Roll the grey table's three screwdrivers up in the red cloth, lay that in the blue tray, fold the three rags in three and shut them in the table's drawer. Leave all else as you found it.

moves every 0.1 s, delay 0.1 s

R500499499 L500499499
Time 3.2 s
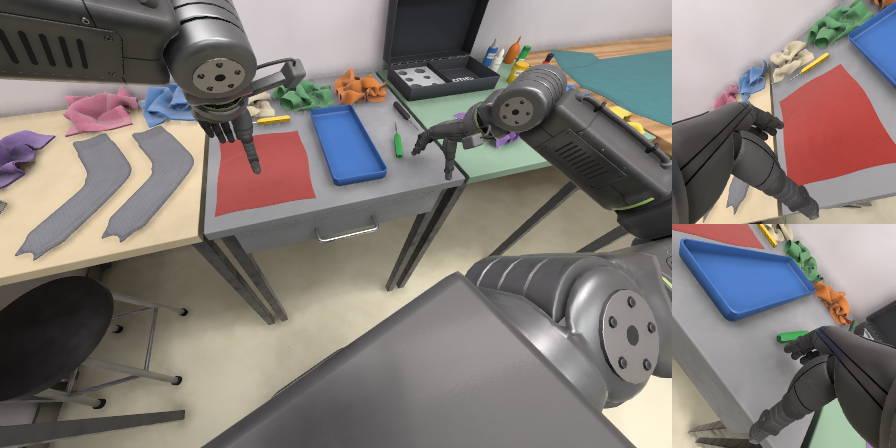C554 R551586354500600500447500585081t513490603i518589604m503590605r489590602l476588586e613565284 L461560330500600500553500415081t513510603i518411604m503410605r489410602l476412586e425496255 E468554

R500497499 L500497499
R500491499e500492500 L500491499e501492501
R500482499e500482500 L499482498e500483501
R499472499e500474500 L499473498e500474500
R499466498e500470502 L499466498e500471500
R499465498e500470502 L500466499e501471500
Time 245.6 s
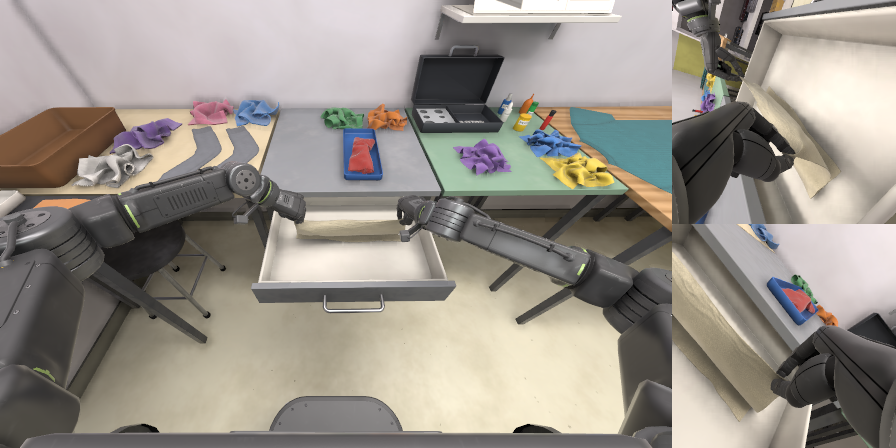C549 R544621358500596526474475593000t513535603i515544604m505538553r491536547l482535542e609578278 L471622358499594534401495512000t510462602i515457604m505462552r491464547l482465543e400565294 E500549

hold
R500501497 L499501497
hold
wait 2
R500503502 L499503502
R500507506 L499506505
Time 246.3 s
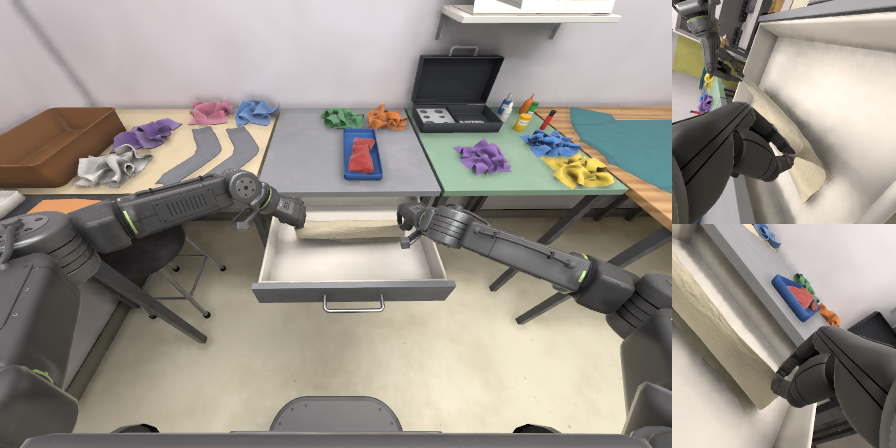C549 R544623356500597526474475593000t513535603i515544604m505538553r491536547l482535542e610579277 L471624356500594534401495512000t510462602i515457604m505462552r491464547l482465543e399566293 E500549

R500511509 L499510509
R500512511 L500511510
R500513512 L500512512
R500513512 L500512512
R500514513 L499513514
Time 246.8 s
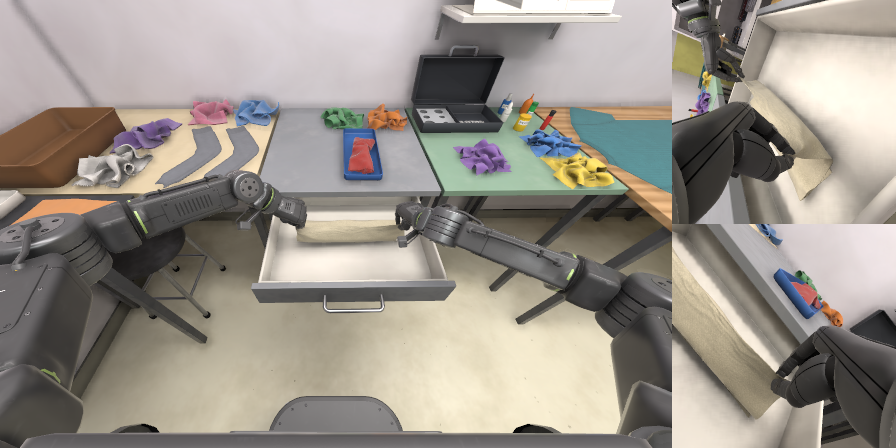C549 R544627360500597526474475593000t513535603i515544604m505538553r491536547l482535542e607581278 L471627360500594534401495512000t510462602i515457604m505462552r491464547l482465543e402568294 E500549

R500514514 L500513515
R500514516 L500513515
R500513516 L500514515
R500512516 L499513516
R500512516 L499513516
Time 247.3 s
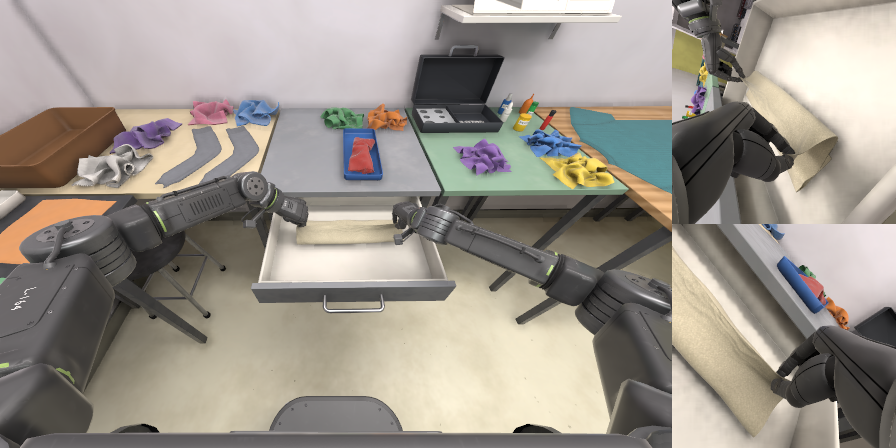C549 R543633366500597526474475593000t513535603i515544604m505538553r491536547l482535542e603583281 L471633366500594534401495513000t510462602i515457604m505462552r491464547l482465543e408572297 E500549

R500512516e488502511 L500512516
R500511516 L499512515
R500510516 L500510515
R500509515 L500509515
R500509514 L500509514
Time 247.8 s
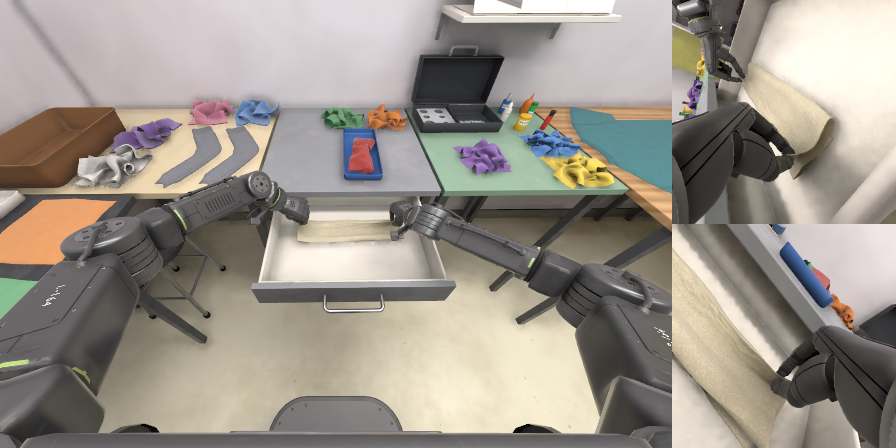C549 R543638373500597526474475593000t513535603i515544604m505538553r491536547l482535542e599584285 L471638373500594534401495512000t510462602i515457604m505462552r491464547l482465543e415576300 E500549

R500508512 L499508512
R500505508 L499505508
R500502504
hold
hold
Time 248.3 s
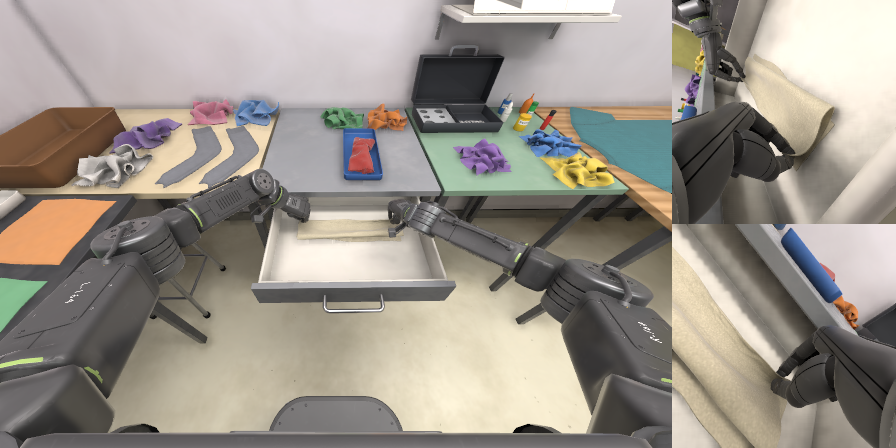C549 R543641378500597526474475593000t513535603i515544604m505538553r491536547l482535542e595586287 L471641377500594534401495512000t510462602i515457604m505462552r491464547l482465543e422578302 E500549

hold
Rt501507497i501492496l500500501 Lt504494498i501508497m500500501r500500501
Rt500497500i499503499m500499504r500499503l500500502 Lt503505501i499497500m500501504r500500503l500500501
Rt500485502i498515501m500499508r501497505l500499504 Lt503518502i498484501m500502507r500502507l501501504
Rt499480502i498519501m500500506r500499504 Lt503522502i498480501m500500506r500501505l501502506
Rt500482501i499518501m500500503l500499503 Lt501519501i498481501m500500504
Rt500490500i500509500m500500502r500500502 L501499499t500510500i499491500r500500502l500501503
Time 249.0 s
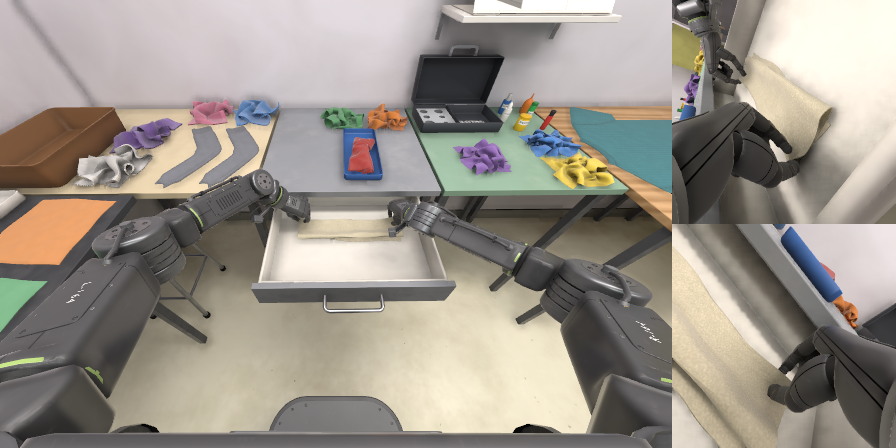C549 R544641378500597526474475593009t513524604i513555605m505537559r492534551l481534546e595586287 L470642378499594534401495512009t513476604i513445605m505464558r492466552l482466546e422578302 E500549

Rt500494500m500500503 Lt500503500m500500503
Rt500495500r500500502l501500501 Lr500500502l500500501
Ri500499500r500500503l501499503 Lr500500501l500500501
Rr500500502
Rt500496501
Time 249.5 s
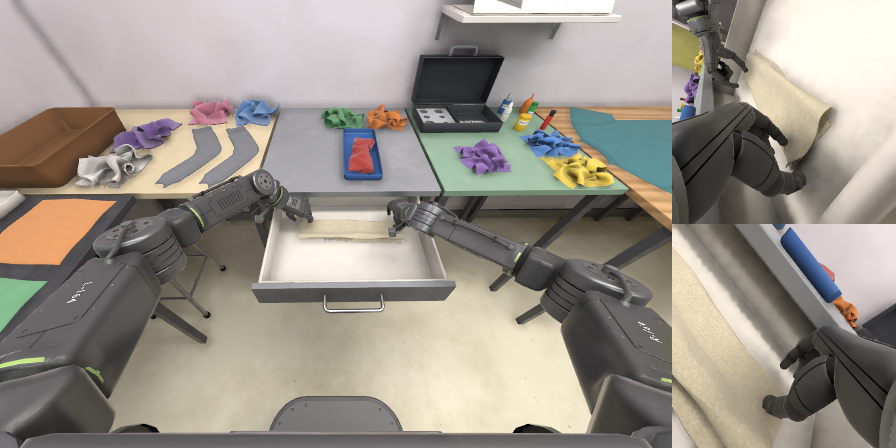C549 R544641378500597526474475593022t513515604i513564605m505537562r492534555l482533549e595585287 L471642378499594534401495512023t513485604i513436605m505463562r492466555l482467550e422578302 E500549

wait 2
R500494498 L500493497e497494501
R500487497 L500486496
R500480494 L499479495
R500475491t500501500 L499476493
R500470486501495498500t500503500 L498471491
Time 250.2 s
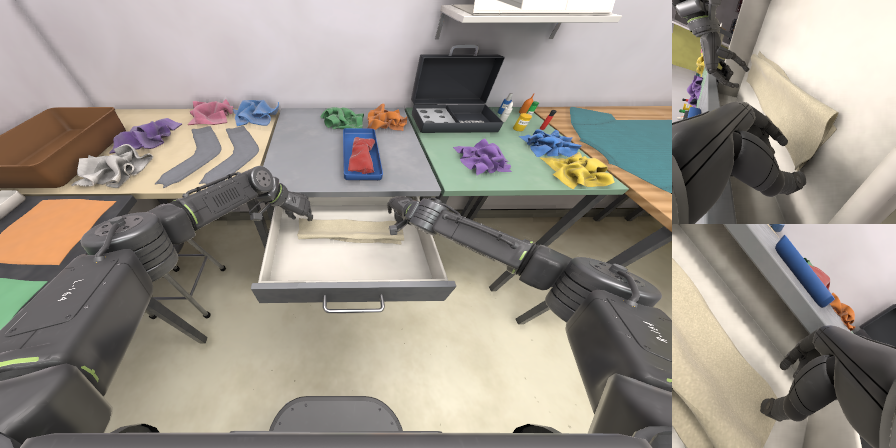C549 R544637377500597526474475593026t512512605i513563605m505537563r492534555l482533550e596584287 L471637377499594534401495512023t513485604i513436605m505463562r492466555l482467550e420575302 E500549

R500466481502489496500 L497468488
R501462473503484494500 L495464486
R502461465504481493500t500502500i500499501 L492461484e475480492
R503468460505480492500t500508499i500494500m500500499l500500499 L490460485500499499500e475478491
R504478456505479492500t500503499i500499500m500499500l501500500 L489461486500497498500
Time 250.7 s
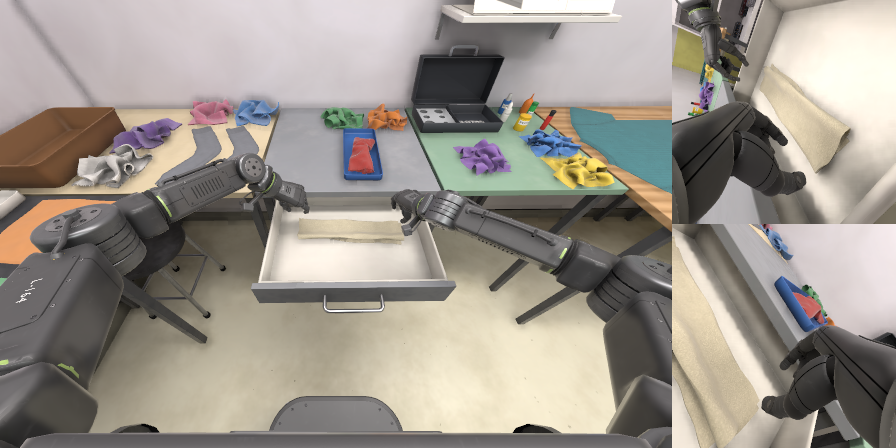C549 R544623368502595530457474586022t513515605i513563605m505537563r492534555l482533550e605577283 L469624372499594535401495512023t513485604i513436605m505463562r492466555l482467550e411569300 E500549

R505489454504478492500t500506499i500494499l501500500 L488462489500494497500
R506495452504478492500t502516496i502484496m500500498r500500498l500500499 L487463491499492497500
R508499450504478492500t500503500i500496500m500501500r500500501l499500500 L485463493499491496500
R509500448504478491500t500503500i500497500r500499500 L484464493500490496500
R510500447504477491500t501512496i502488496m500500499r500500499l500500499 L483464494500489496500
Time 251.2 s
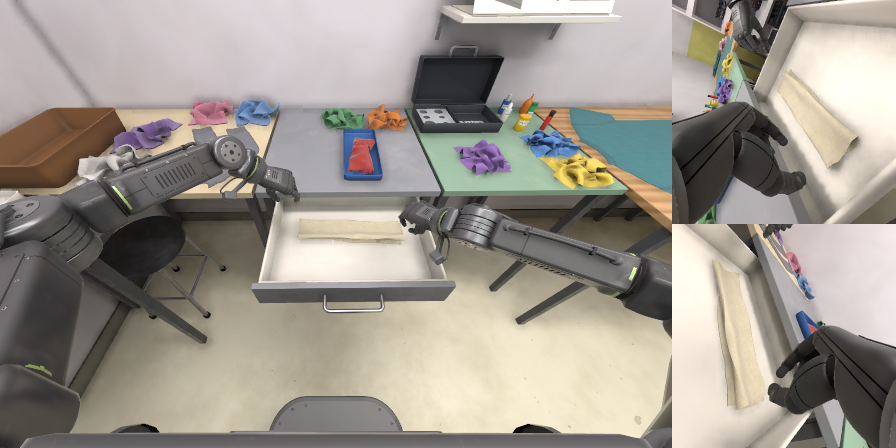C549 R547619350503593537431475568004t514527603i514552604m505537561r492534555l482533549e616569271 L464609368500594534400499503023t513485604i513436605m505463562r492466555l482467550e401561295 E500549

R510500446505477491500t499500501i499499501m500500501r500501500l501500500 L483465494500489496500e482484487
R510500446505477492500t499499502i499500502r500500501 L484467495500489496500e484483488
R509501446505478492500t499496503i498504503r500500501 L485470496500489496500
R508501448504479492500t500501501i500499501l500500501 L486472497500489496500
R507501449503481493500t501509498i502491497m500500499r500500499l500501500 L487475498500489496500
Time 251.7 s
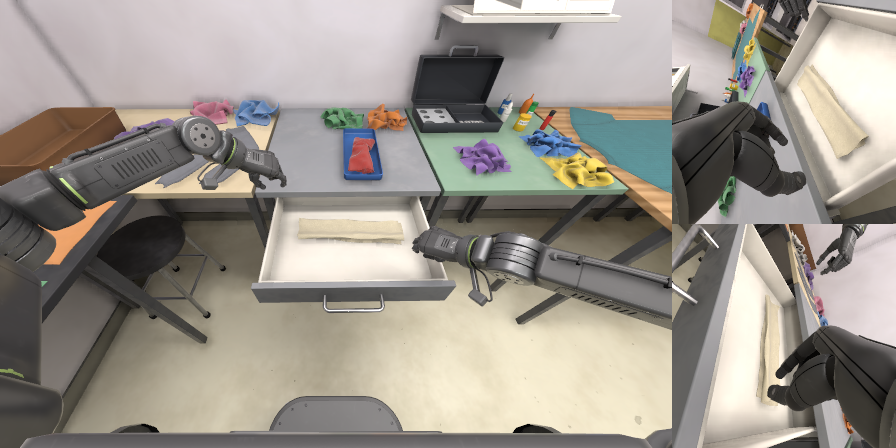C549 R551619329501590545411481541003t513528604i513550606m505537563r492534556l482533550e625561256 L457595367500594535401504487023t513485604i513436605m505463562r492466555l482467550e393555290 E500549

R506504449502487495500t502522491i504478490m500500497r500500498l500500498 L488477498500489496500
R506508450t500503500i500496500m500499500r500500501l500500501 L489480499500488495500
R504513458500497499500t499500501i499501502m500500501r500500501l500499501 L491483499500489495500
R502517469i499500502l500500501 L493485499500490496500
R501521482t500503501i500498500 L494488500500493498500
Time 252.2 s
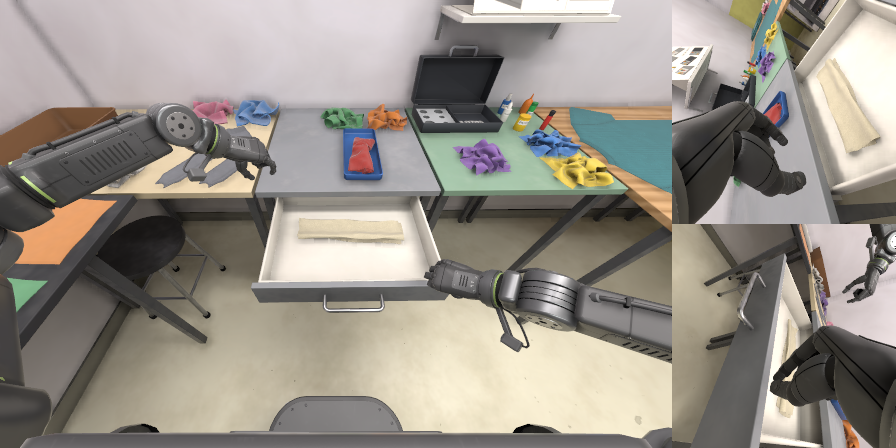C549 R554622310500588547405485527000t512533604i514544605m505536562r492534556l482533550e628556242 L453587367500594534405510472023t513485604i513436605m505463562r492466555l482467550e389551286 E500549

R500526491t501503499i501495498 L495490500
R500529497t502518493i503481492m500500498r500500498l500500499 L496492499
R499530500t503523490i504478489m500500497l501500498 L497493499
R499522500t501509498i501495498r500500497
Rt502503500i500502501m500500497l501500498
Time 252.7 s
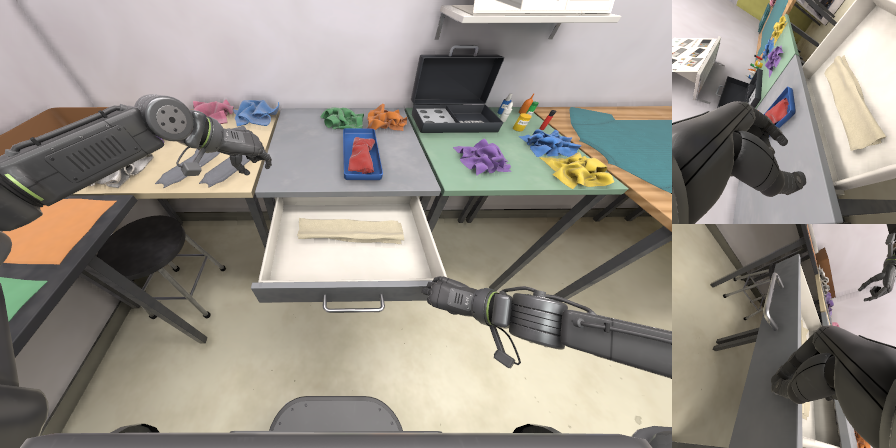C549 R554632307499588547405485527000t510535604i515539604m505537560r492534554l482533549e628558243 L451583367499594534406511467023t513485604i513436605m505463562r492466555l482467550e388550285 E500549

R500504499t503503499i500501500r500501498l500501499
R500501499t502505498i500496498l500501499
hold
Ri501495498l500500499
R500500503r500500499
R500499509m500500499
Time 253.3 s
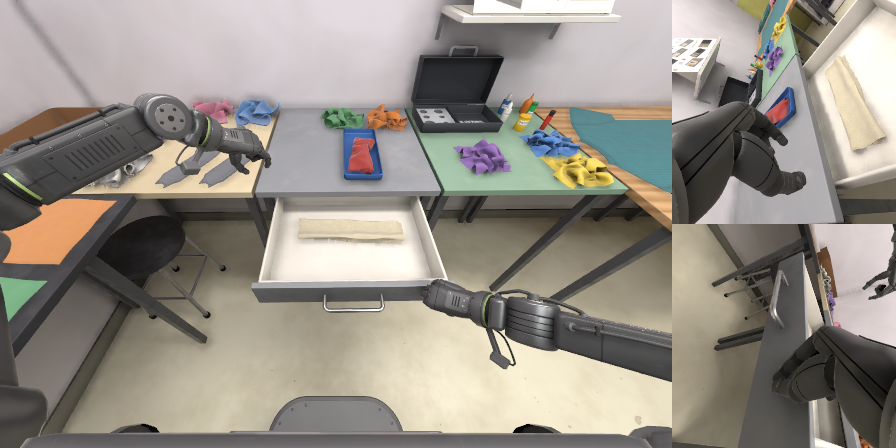C549 R554634307499588547405485527000t511535604i515543605m505537558r492534552l482534547e627560244 L451583367499594534406511467023t513485604i513436605m505463562r492466555l482467550e388550285 E500549

R500499516
R499499520i500496499e497502517
R499499524
R500499526t501504498
R501501531t502520491i503481491
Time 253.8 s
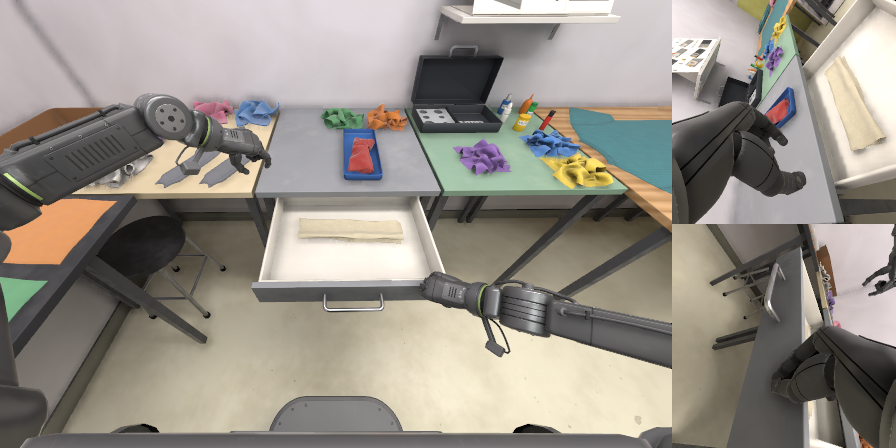C548 R553634313499588547405485527000t513534604i516542605m505536556r492534551l482534546e627560249 L451583367499594534406511467023t513485604i513436605m505463562r492466555l482467550e388550285 E500549

R501501532t504535479i506468477r500501499l500500499
R501501531t507542471i509462468m500501499r500501498l500501498
R501500530i510464469m500500498
R501500529i509465470m500500498r500500498l500501498
R501499528i509465470m500500498r499501498
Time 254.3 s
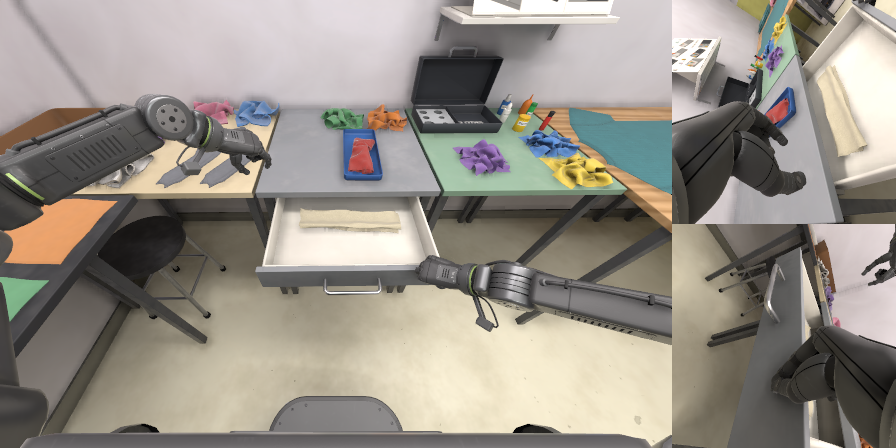C548 R553635324499589546405485527000t511535604i515539604m505537556r492535550l482534545e625561257 L451583367499594534406511467023t513485604i513436605m505463562r492466555l482467550e388550285 E500549

R500498522i508469473m500501498
R499498514t509531477i505480482l500500499
Rt509528480i504483485r500500499
Rt508523483i502490491r500500499
Rt504502500i499508506m500500499r500501498l500501498
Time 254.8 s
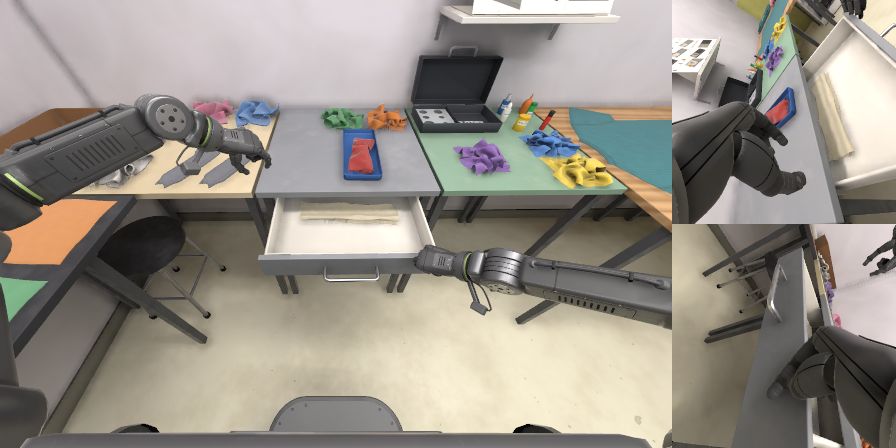C549 R554635331499589546405485527000t510551597i519519593m505539553r491536548l482535543e623560263 L451583367499594534406511467023t513485604i513436605m505463562r492466555l482467550e388550285 E500549

Rt503501500m500501498
Rt502499501i499507505r500501498
R500497500t501493503i499513508m500501498r500501498l500501499
R500492496t500488505i499518510m500499499r500501499
R500484493t500487504i499518509r500500501l500500501
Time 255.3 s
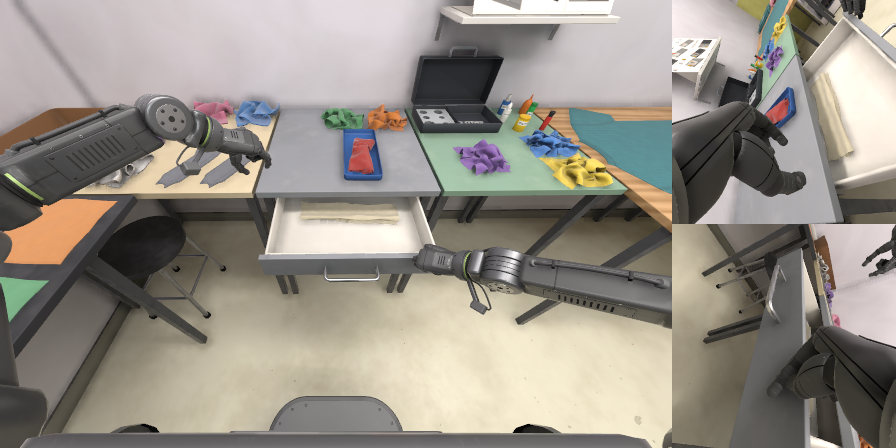C548 R554634331499588547405485527000t510550597i518523596m505541553r491537545l481536541e623560263 L451583367499594534406511467023t513485604i513436605m505463562r492466555l482467550e388550285 E500549

R500475493t500485504i501519508m500498502r500499503l501499502
R499466496t500485503i501517506m500496507r500497505l502497507
R499457501t500485503i500516504m500497507r500497508l501497508
R497451506499501500500t500488502m500499505
R497449511498503501500t502490501i499510500m500500504
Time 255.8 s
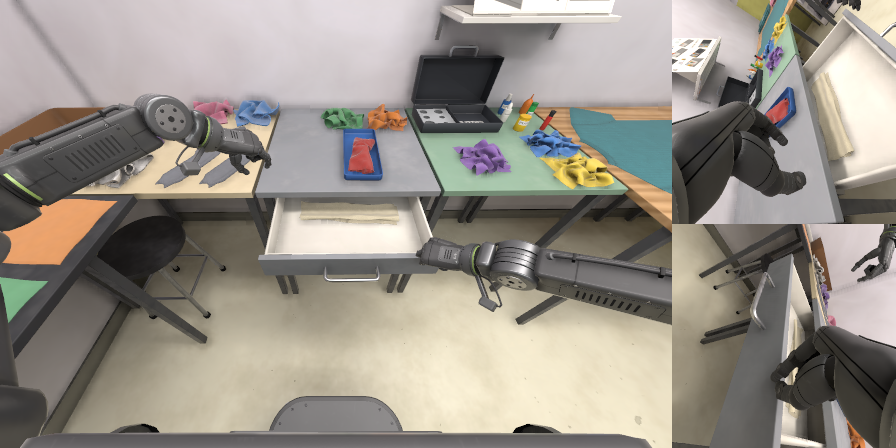C549 R554624329500588547405485527000t508532602i517546606m505537558r492534550l482534546e624555258 L451583367499594534406511467023t513485604i513436605m505463562r492466555l482467550e388550284 E500549

R495450517497505502500i498507500r500500502
R495451523496506503500t503493501i498509499m500499502
R493453531495507504500t502499501i498503499r500500501e492478521
R493455537494507504500t501495501i498507499
R492458543495507503500t501498500i499503499
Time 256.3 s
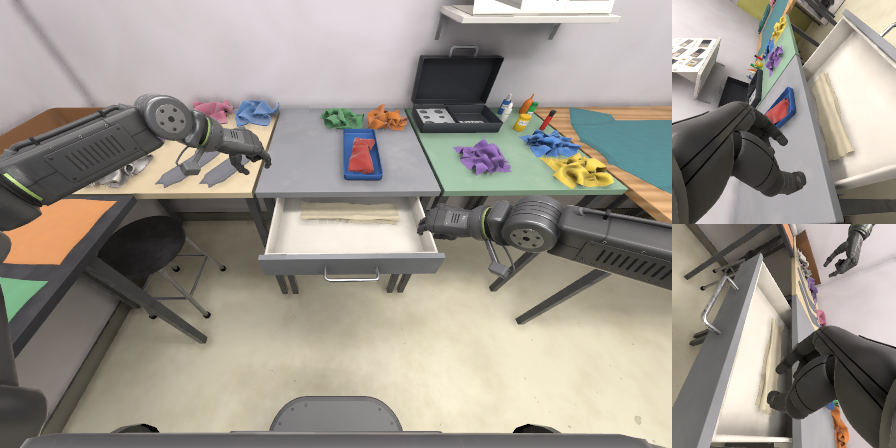C549 R552605337500590543407484534013t511521604i515557606m505537562r492533555l482533550e624549260 L451583367499594534406511467023t513485604i513436605m505463562r492466555l482467550e388550285 E500549

R491460546495507503500t501492500i499508499
R491464548496507503500t501497500i500503500
R490468549496507503500t501493501i499507500
R492475540497505502500t501494501i499505500
R494484525
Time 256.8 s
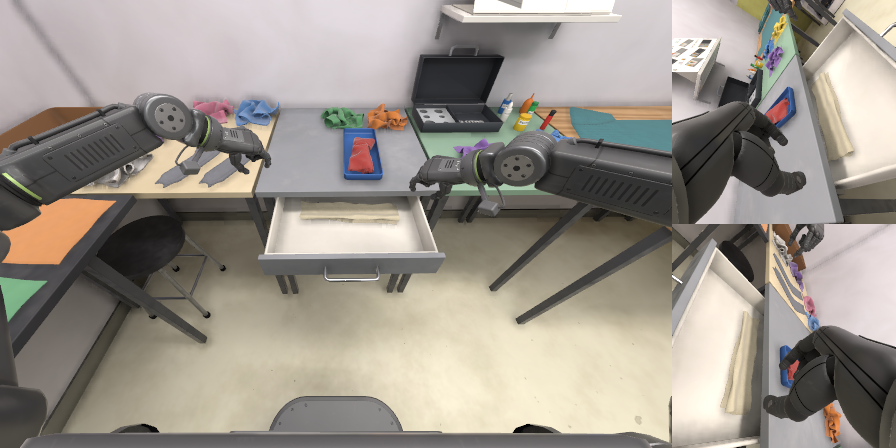C549 R549589355500594535412483544022t512515604i513563606m505536562r492534555l482533550e616540274 L451583367499594534406511467023t513485604i513436605m505463562r492466555l482467550e388550284 E500549

hold
Ri500501500
hold
hold
hold
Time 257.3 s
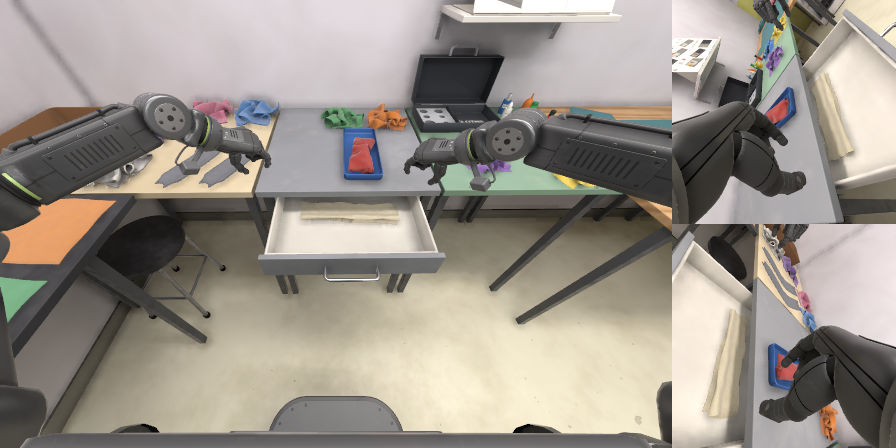C549 R547585362500594534413483546029t513510605i513568605m505536562r492534555l482533550e613539279 L451583366499594534406511467023t513485604i513436605m505463562r492466555l482467550e388550284 E500549

hold
R501500499
hold
R501500500
hold
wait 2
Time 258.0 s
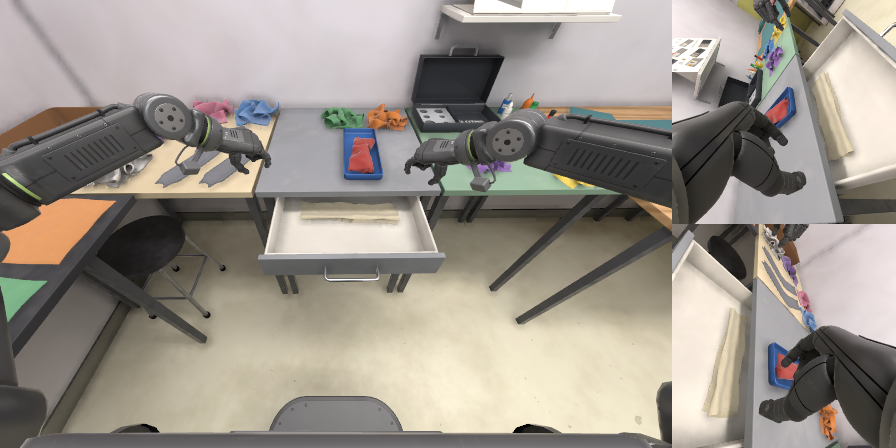C549 R547585362500594534413483546030t513510605i513568605m505536562r492534555l482533550e613539279 L451583366499594534406511467023t513485604i513436605m505463562r492466555l482467550e388550284 E500549

hold
B504497500
B512493500
B522487500
B530481500
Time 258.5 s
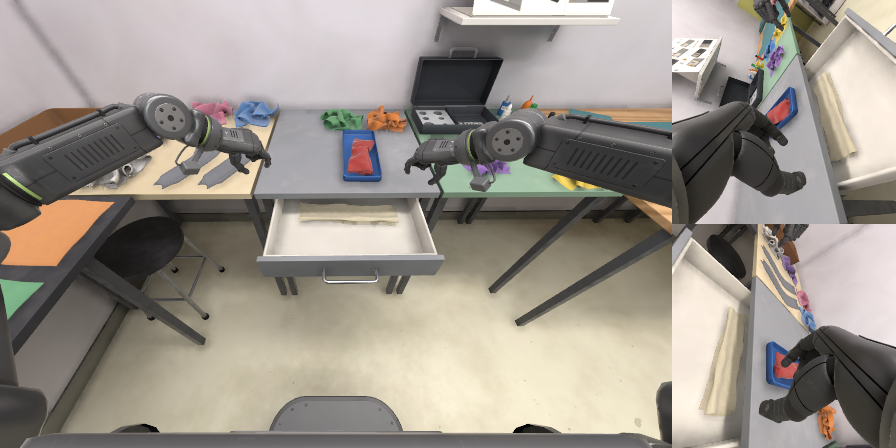C548 R548585363500594535413483546030t513510605i513568605m505536562r492534555l482533550e613539279 L451583367500594535406512467023t513485604i513436605m505463562r492466555l482467550e388550285 E500549

B537476500
B544472500
B550469500
B554467501
B557465501
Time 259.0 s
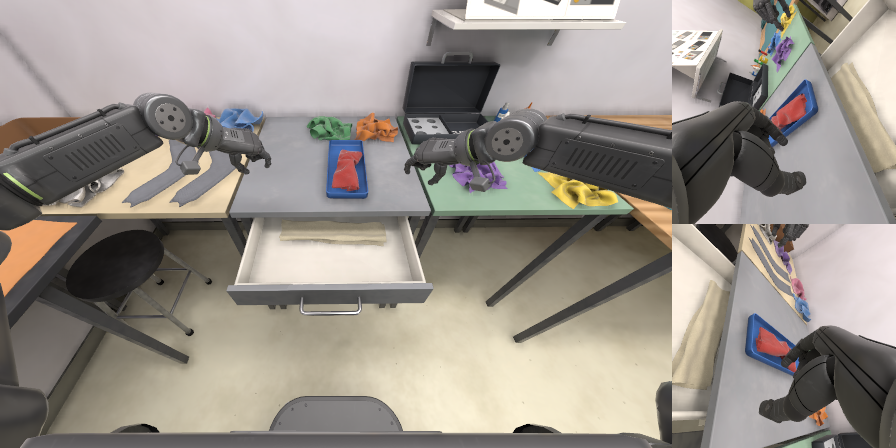C549 R547585362500594534413483546030t513510605i513568605m505536562r492534555l482533550e611539277 L451583367500594534406511467023t513485604i513436605m505463562r492466555l482467550e387550282 E500549

B559463500
B560463500
B558464500
B555466500
B551468500
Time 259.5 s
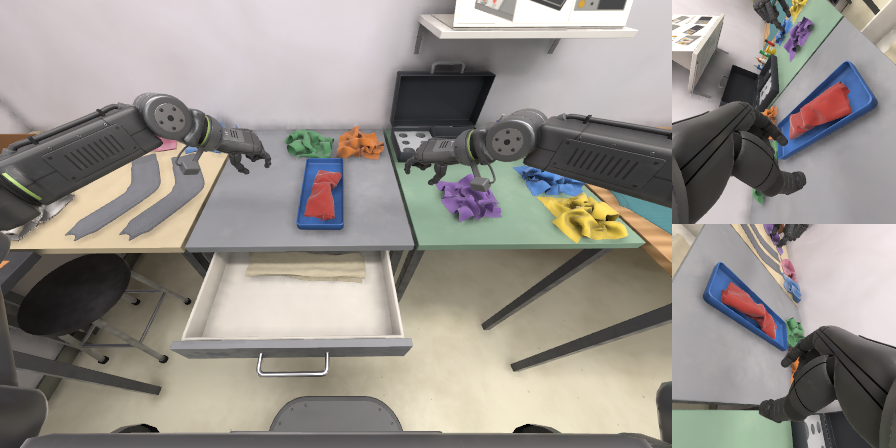C549 R547586362500594534413483546030t513510605i513568605m505536562r492534555l482533550e611539276 L451583366499594534406511467023t513485604i513436605m505463562r492466555l482467550e386550281 E500549

B547471501
B541475501
R499499498 B533479500
B524484500
B516490500
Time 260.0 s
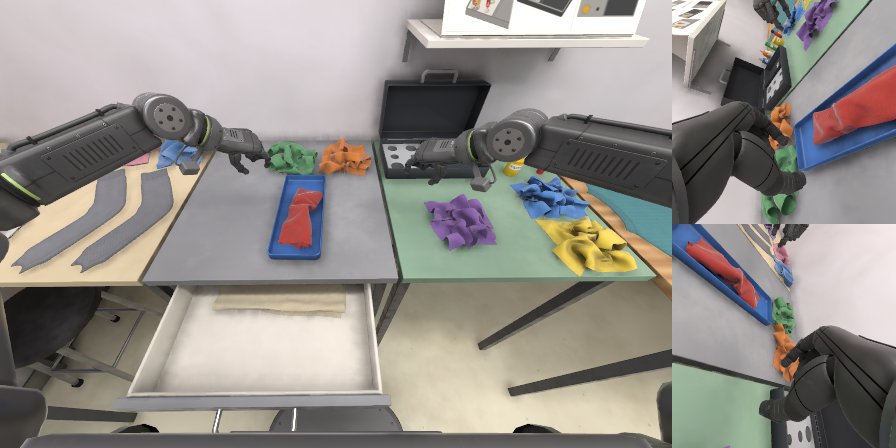C549 R547586361500594534413483546030t513510605i513568605m505536562r492534555l482533550e612539276 L451583366499594534406511467023t513485604i513436605m505463562r492466555l482467550e387550282 E500549

hold
R498498498500501500500
hold
hold
hold
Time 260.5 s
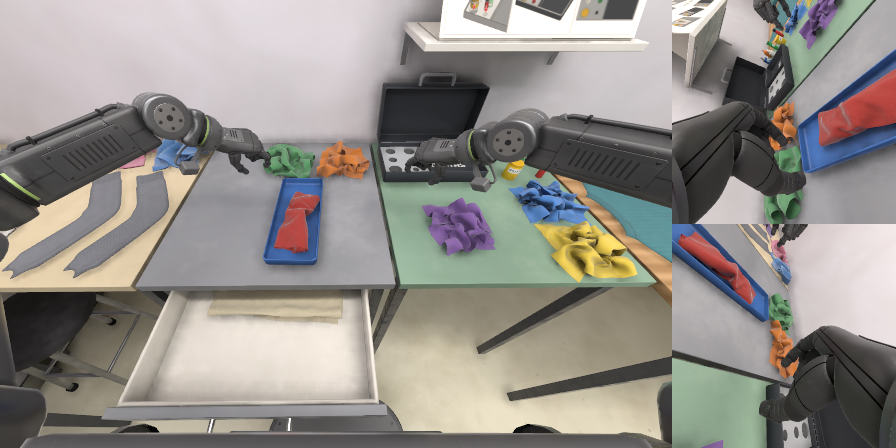C549 R548585362500594534413483547030t513510605i513568605m505536562r492534555l482533550e614539279 L451583366500594534406512467023t513485604i513436605m505463562r492466555l482467550e388550284 E500549

hold
R500500499
hold
hold
hold
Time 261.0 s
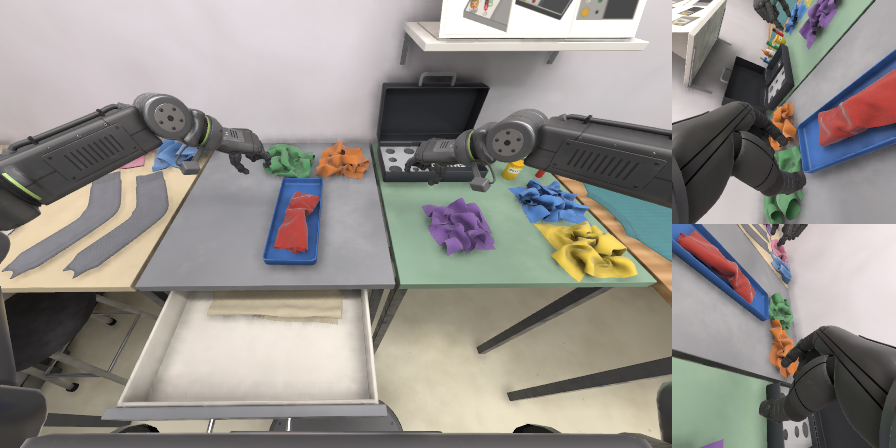C549 R548585362500594534413483547030t513510605i513568605m505536562r492534555l482533550e613539279 L451583366500594534406511467023t513485604i513436605m505463562r492466555l482467550e388550284 E500549

hold
L503500503499495498500t500498500i500502500
L505500506498490495500t500492499i501507499m500500499r500500499l500500499
L508500510497485493500t500497500i500503500m499500500r500501500l501500500
L509500511496483492500t500490498i501509498m500500498r500500499l500500498
L509501513496482491500t500503501i500498501m500500501r500500501l500500501
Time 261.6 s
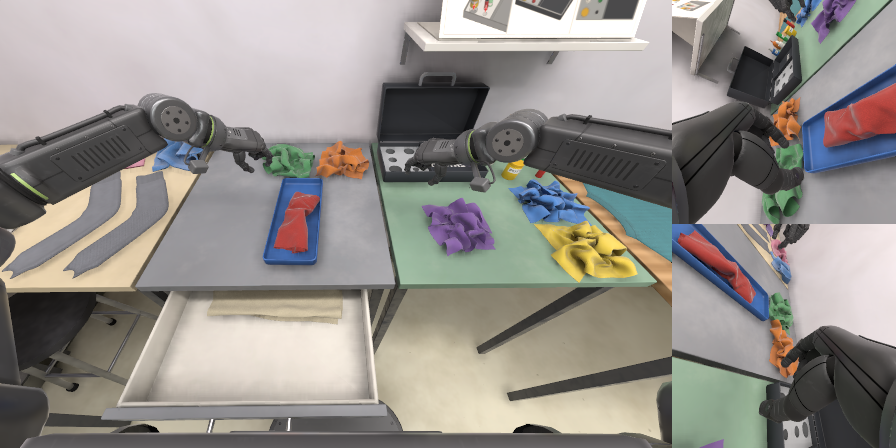C549 R548585362500594534413483547030t513510605i513568605m505536562r492534555l482533550e613539279 L453583369501595532411515457016t513480604i513440605m505464562r492466555l482467550e389550285 E500549

L510502513496481491500r500500501
L511503515496481490500t500505501l500500501
L511504515496480490500i500499500
L511506517496479490500
L512507517496478490500t500499500i500501500
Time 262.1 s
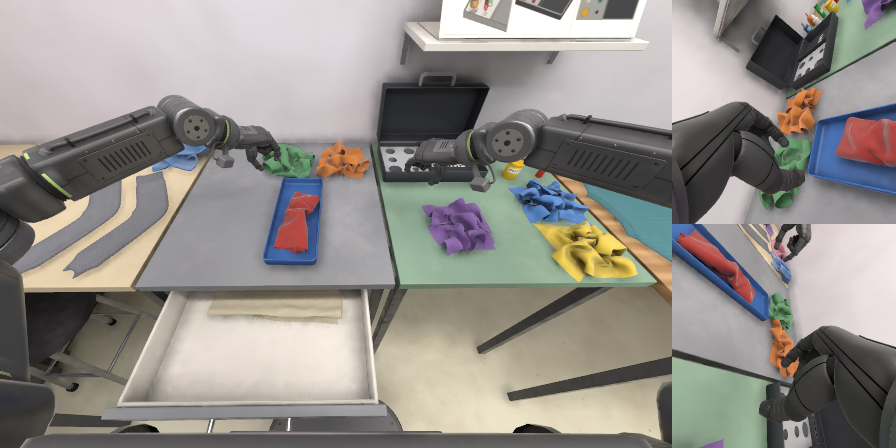C549 R548585362500594534413483547030t513510605i513568605m505536562r492534555l482533550e613539279 L457585375505596526428522434018t513482605i513439605m505464563r492466555l482467550e392550289 E500549

L513507518495478489500e516499514
L513508518495477489500t500498500i500502500
L513508519495477489500t500493499i500506499m500500499
L513509519496477489500t500498500i500502500m500500499
L513510520496477489500t500493499i500507499r500500499
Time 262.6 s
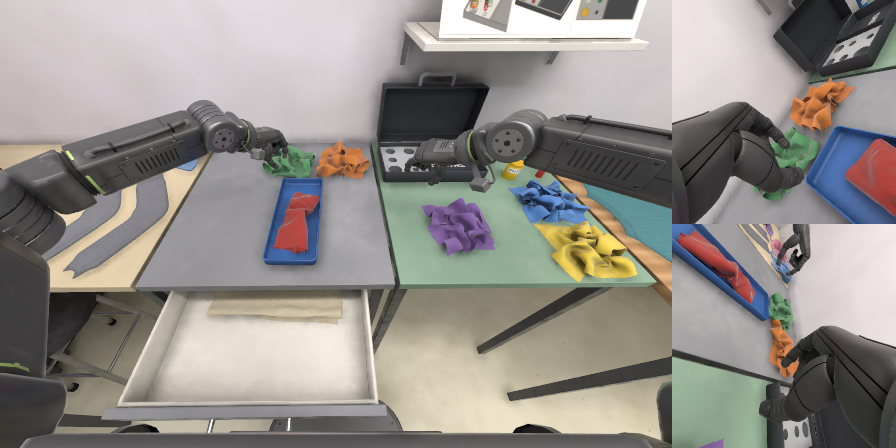C549 R547586362500594534413483547030t513510605i513568605m505536562r492534555l482533550e613539279 L462588383512597522456525414013t513478604i513443605m505464562r492466555l482467550e398550294 E500549

L513510520495477489500t500501500i500498500m500500501r500500501
L514511520495477489500i500499500m500500501r500500501
L514511520495478489500i500498501r500500501
L514514519496478490500
L513516519496479490500i499501500r500500499
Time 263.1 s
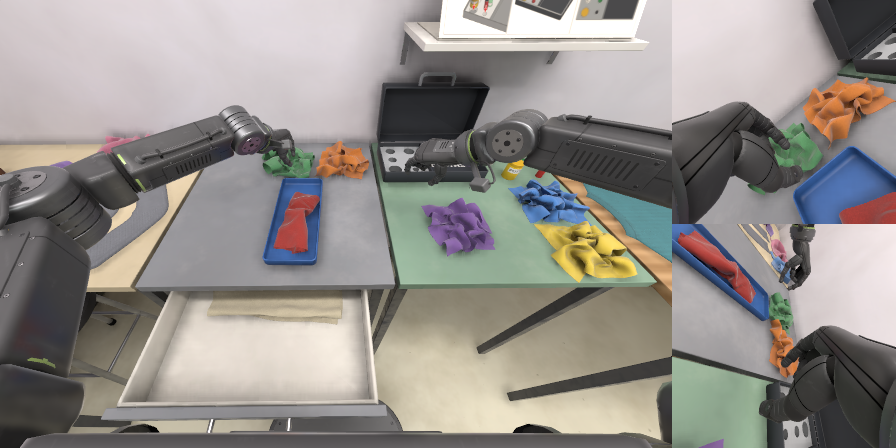C549 R547586362500594534413483547030t513510605i513568605m505536562r492534555l482533550e613539279 L468593391521596520489523403013t513478604i513442605m505464563r492466556l482467550e407554300 E500549

L513518519496479490500
L513519519496480490500
L513519519496480491500t500495499i500506499m500500499
L513520518496481492500t500499500i500501500m499500500
L512519518496482492500t500493498i501508498m500500499
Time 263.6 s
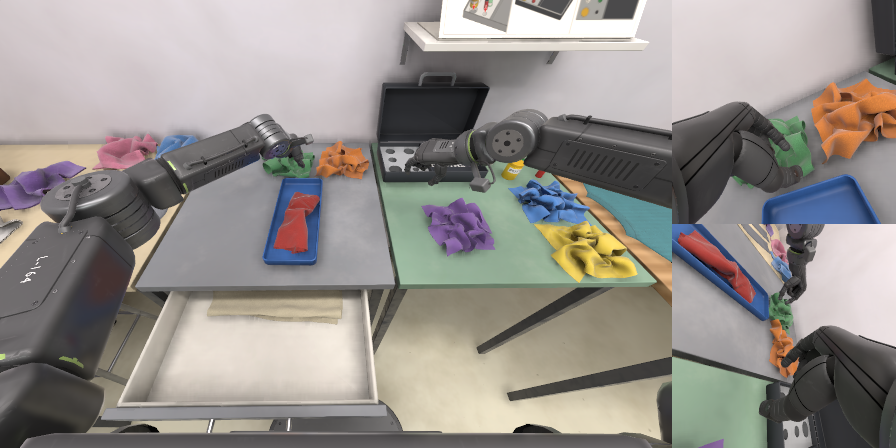C549 R547586362500594534413483547030t513510605i513568605m505536562r492534555l482533550e613539278 L473600399527594521520516403010t513477604i513446605m505464562r492466555l482467550e419559305 E500549

L511518516497484493500t500501501i500498501m500500501
L507512511498489495500
L504507505
hold
hold
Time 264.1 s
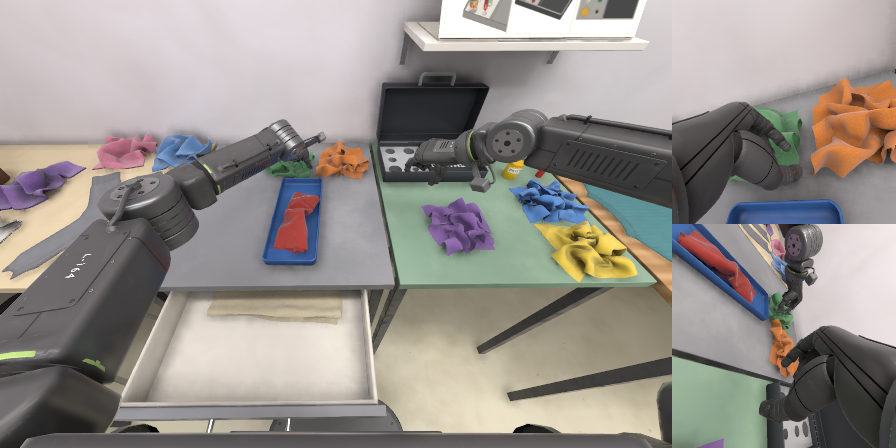C549 R547586362500594534413483547030t513510605i513568605m505536562r492534555l482533550e613539278 L477606405531592522537510408010t513477605i513445606m505464563r492466555l482467550e431562308 E500549

hold
L501505499500498500500e506501500
L503512500500497499500e511503502
L505517500500496499500
L506518500499495499500
L506518499499495500500
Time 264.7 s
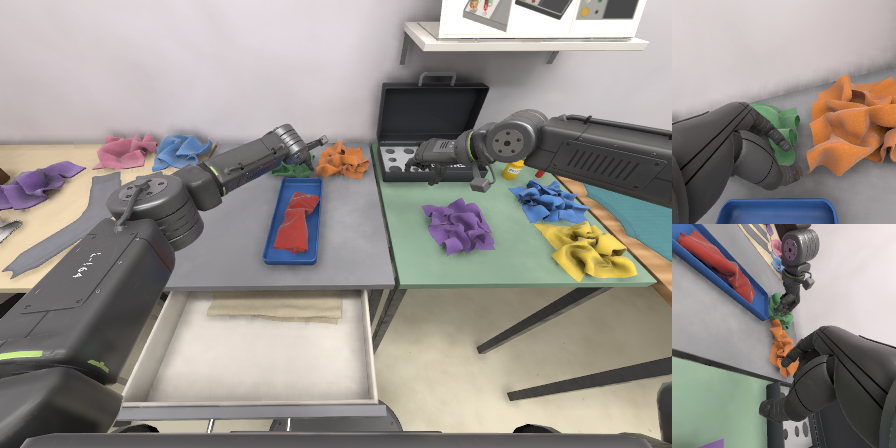C549 R547586362500594534413483547030t513510605i513568605m505536562r492534555l482533550e613539278 L478609405531592523540510409010t513477605i513444606m505464563r492466555l482467550e434563309 E500549

L506516499499494500500
L507514499
L506512499
L507508499
L507504499
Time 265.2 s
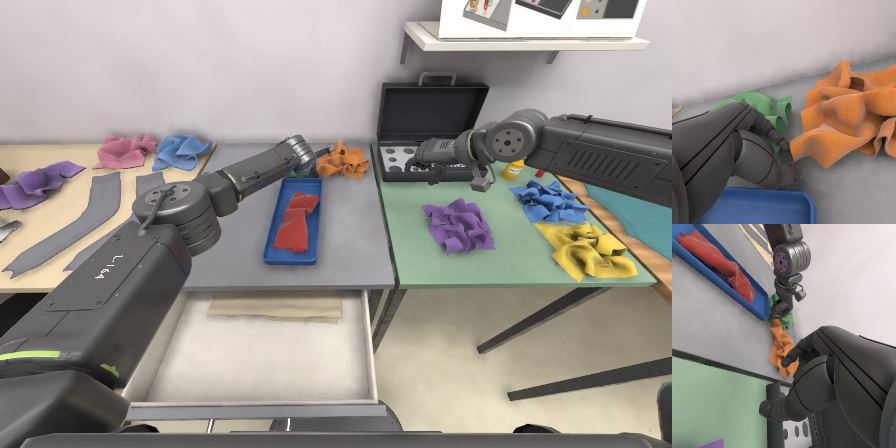C549 R547585362500594534413483547030t513510605i513568605m505536562r492534555l482533550e613539278 L481616406530592524545508411010t513477605i513444606m505464563r492466555l482467550e440566309 E500549

L507502498
L507500498
L505500498
hold
hold
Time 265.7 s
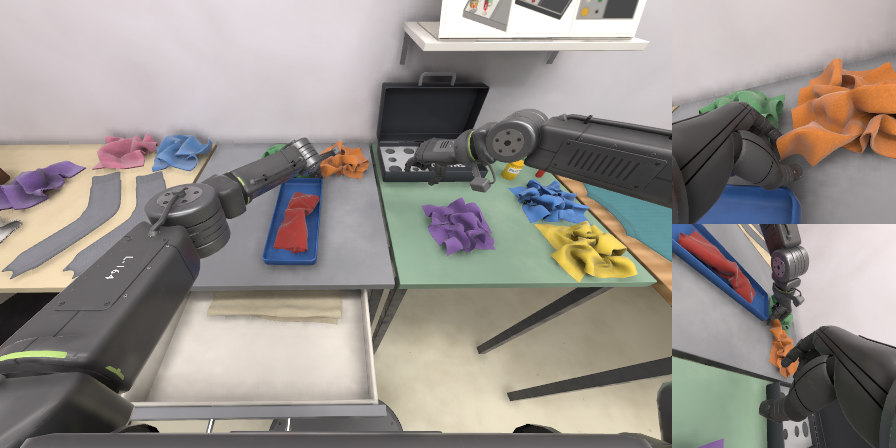C549 R547585362500594534413483547030t513510605i513568605m505536562r492534555l482533550e613539278 L484617406530592524545508411010t513476605i513444606m505464563r492466555l482467550e443567309 E500549

hold
Lt500501500
hold
L499500499t500499500i500502500
hold
Li500503499m500500499
L499499500t500494499i501508498l500500499
Lt501490497i502511496m500500497r500500497l501500498
Lt501486496i502513496
L498499499t501489496i502510496m500500497l501499498
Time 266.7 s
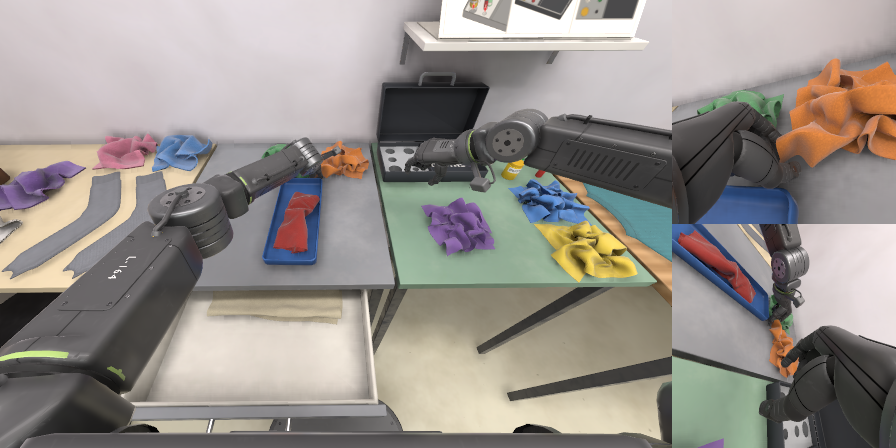C549 R547585362500594534413483547030t513510605i513568605m505536562r492534555l482533550e613539278 L484617406530593524545508411001t513471604i514452604m505464562r492466555l482467549e444567309 E500549

Lt499505502i499494503m500500502r500500502l500500502
Lt499502501i499497501l500500502
Lt500496499i500503499m500500501r500500501l500500501
Lt501488496i502512495m500500497r500500497l500500498
Lm500500497r500500497l501500498
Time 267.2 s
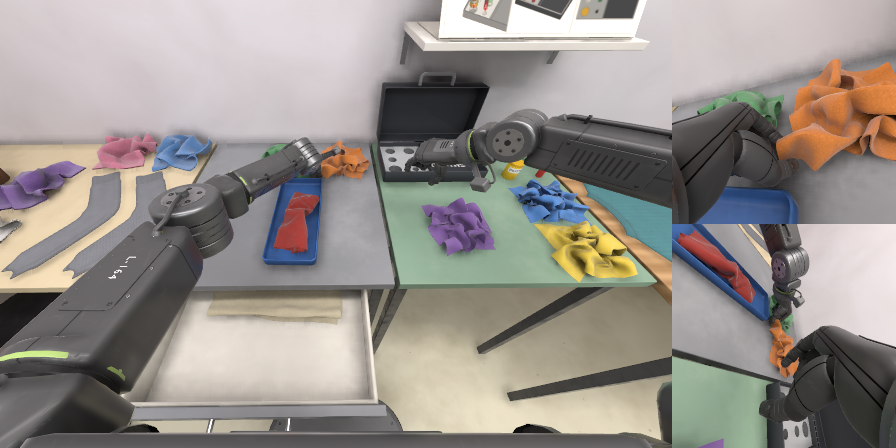C549 R547585362500594534413483547030t513510605i513568605m505536562r492534555l482533550e613539278 L484617406530592524545509411000t513469603i514454604m505464562r492466555l482467550e444567309 E500549

Lm500500497l501500498
Lm500500497r500500498l501500498
L499499499r500500498
Lm500500497r500500498l500500498
Lr500500498l500500498
L499499499m500500498r500500498
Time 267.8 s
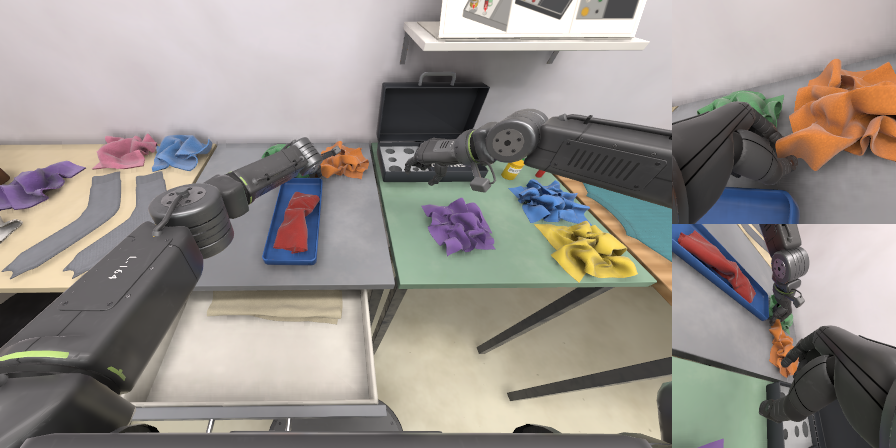C549 R547585362500594534413483547030t513510605i513568605m505536562r492534555l482533550e613539278 L484617406530592524545508411000t513466603i515456603m505464556r492466551l483467546e444567309 E500549

Lm500500498r500499498l500499498
Lm500499498
hold
Lm500499499r499499499l500499499
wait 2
Lr500499499l500499500
L498498498
hold
Lr500499500
